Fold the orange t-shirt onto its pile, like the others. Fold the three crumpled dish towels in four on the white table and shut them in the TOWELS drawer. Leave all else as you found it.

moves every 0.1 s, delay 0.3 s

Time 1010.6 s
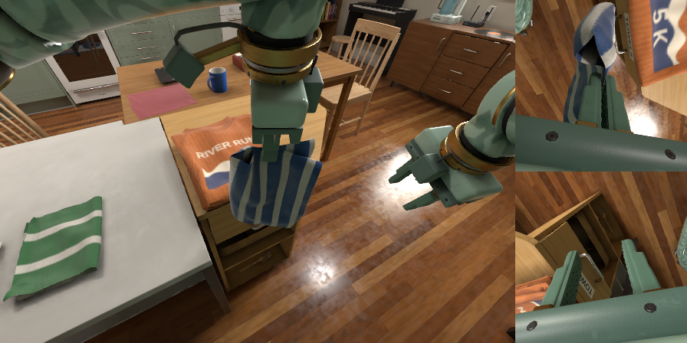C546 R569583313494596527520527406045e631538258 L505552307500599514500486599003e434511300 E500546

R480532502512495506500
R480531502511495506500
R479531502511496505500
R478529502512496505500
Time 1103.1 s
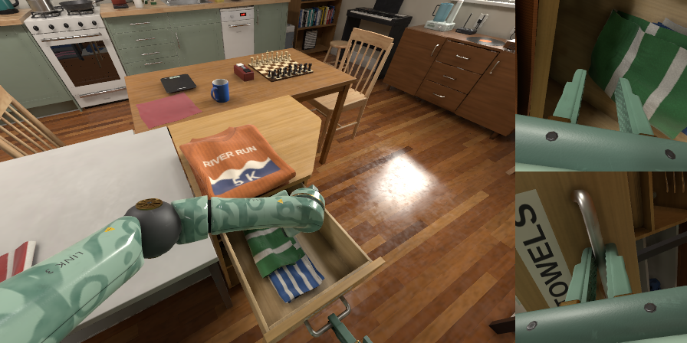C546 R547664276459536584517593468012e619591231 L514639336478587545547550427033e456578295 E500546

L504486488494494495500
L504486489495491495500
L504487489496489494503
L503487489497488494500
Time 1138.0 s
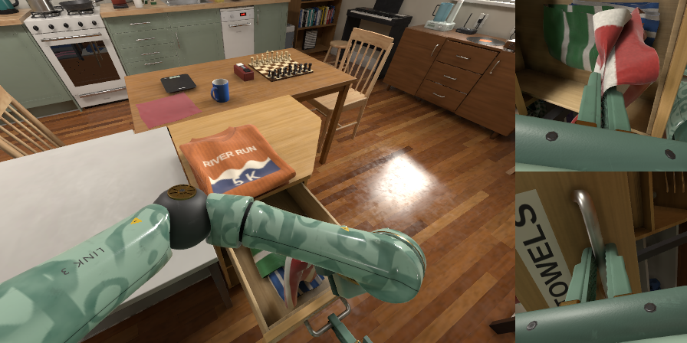C546 R547663276459536584517593468012e619591231 L533621297482591537522540411003e472568294 E500546

L496512506501500500500
L495511508502499500500
L494509511
L493507512501499500500
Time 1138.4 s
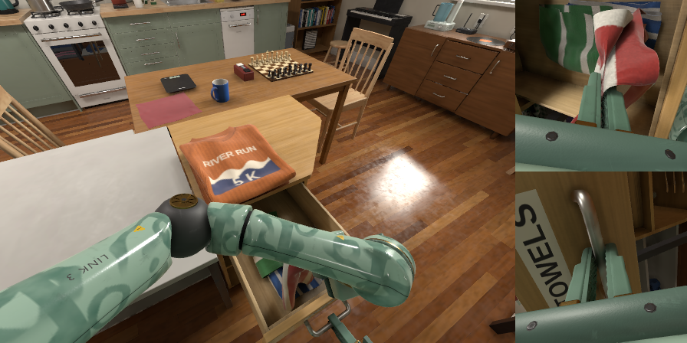C546 R547663276459536584517593468012e619591231 L533627298482591538521541411003e472571292 E500546

L493506512501498500500
L493505512502498499500e493506499
L493504513502498499500
L493503513502498499500
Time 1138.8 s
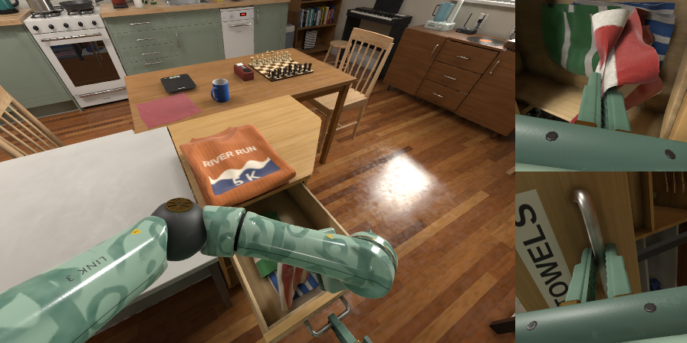C546 R547663276459536584517593468012e619591231 L530631302481590539523543413003e469574292 E500546

L493503513501498500500
L493503513501497499500
L493503513501497499500
L493503513501497498500
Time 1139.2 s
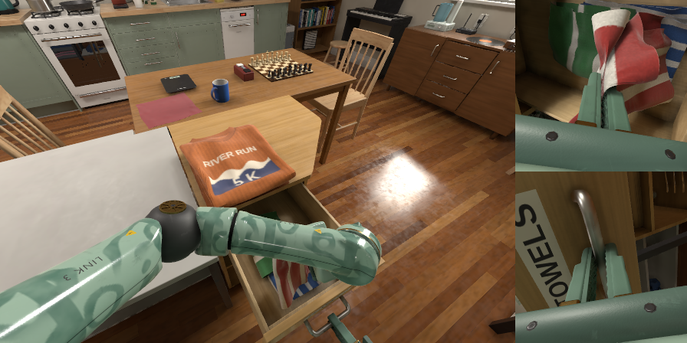C546 R547664276459536584517593468012e619591231 L528633308481589541527545415003e466576293 E500546

L492502513501497498500
L494501510501497499500
L496501507501498499500
hold
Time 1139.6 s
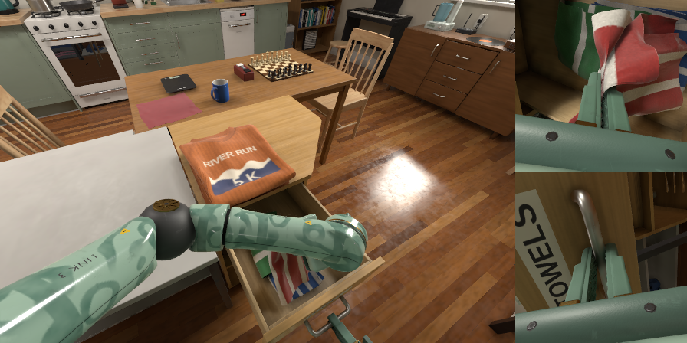C546 R547664276459536584517593468012e619591231 L525635314481589541531545416003e463576294 E500546

L499500501
hold
hold
hold
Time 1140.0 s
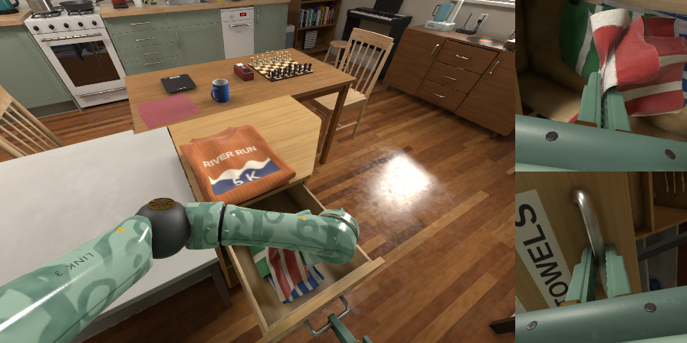C546 R547664276459536584517593468012e619591231 L523635316481589541534545417003e462576294 E500546

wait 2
L498501503500499500500
L496503507
L495505510500498499500
L494507512500497498500
L493508513500497498500
L493509512
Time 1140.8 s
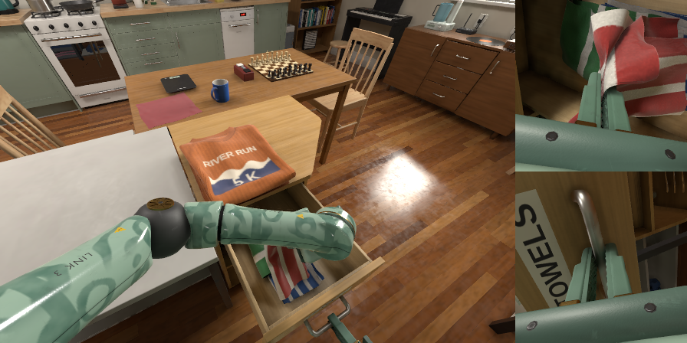C546 R547664276459536584517593468012e619591231 L523636318481589541535545418003e461576294 E500546

L493510511500498499500
L494511511
L494511511499499499500
L495512510499499498500
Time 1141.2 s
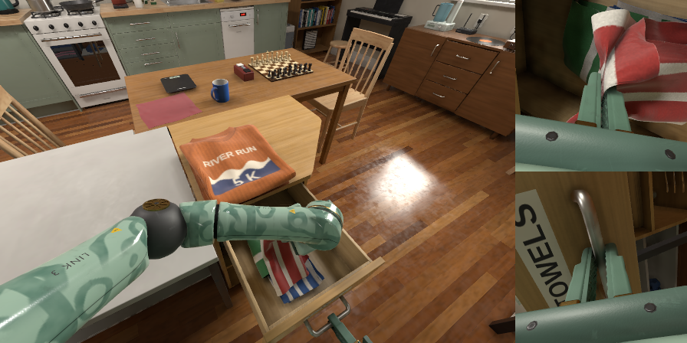C546 R547664276459536584517593468012e619591231 L520640323481590539539544419003e459577294 E500546

L495512509499499498500
L495513509498500499500
L495514508498500499500
L495514507498500499500
